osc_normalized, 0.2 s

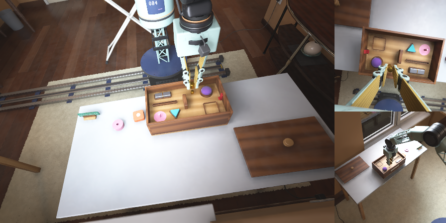R 926 82 878, 0 -1 -100, -2 -100 1, 20. Camera 1353 -27 1363, -54 -2 -84, 13 99 -10

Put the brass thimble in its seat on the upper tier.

[-0.006, 0.008, -0.076, 0.000, 0.000, 0.000, 0.87]
